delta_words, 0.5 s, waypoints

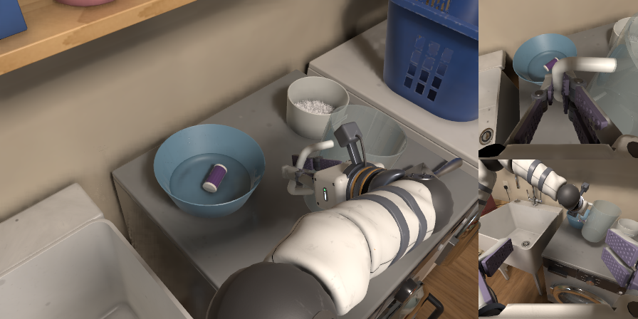R 394 365 167, -85 29 44, 45 -2 89, 120. L 105 507 453, -46 55 69, 87 13 48, 10. Camera 1563, 2 73 68, 100 -3 0

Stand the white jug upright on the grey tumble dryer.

R right 0 L right 33 down 92 near 26 tipaway 2 tipright 7 close 9
